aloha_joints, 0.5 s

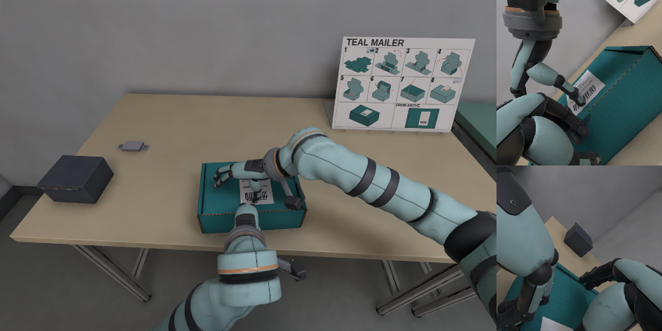R joints 57 37 -47 108 86 -64 11, 455 25 105, 8 24 -97, 27 93 26, 81, tips 15 -5 104, 17 89 104, 3 90 106. L joints 22 -3 -50 126 9 -131 90, 381 0 77, 28 3 -96, -95 -9 -28, 19, tips 13 -23 105, 17 -54 105, 3 -55 106. Torso joints 253. Base. Head 0 40. Camera 135 0 530, 69 0 -73, 0 -100 0
[0.376, -0.052, -0.865, 2.197, 0.165, -2.288, 1.567, 0.23, 0.013, -0.023, 0.105, 0.017, -0.054, 0.105, 0.003, -0.055, 0.106, 0.989, 0.653, -0.827, 1.880, 1.505, -1.109, 0.198, 1.00, 0.015, -0.005, 0.104, 0.017, 0.089, 0.104, 0.003, 0.090, 0.106, 0.253, 0.000, 0.000, 0.000, 0.001, 0.699]

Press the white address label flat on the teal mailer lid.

[0.445, -0.042, -0.759, 2.322, 0.377, -2.502, 1.595, 0.77, 0.013, 0.000, 0.105, 0.017, -0.078, 0.106, 0.003, -0.079, 0.106, 1.026, 0.784, -0.764, 1.948, 1.639, -1.159, 0.231, 1.00, 0.013, -0.010, 0.104, 0.017, 0.088, 0.104, 0.003, 0.090, 0.106, 0.253, 0.000, 0.000, 0.000, 0.001, 0.699]
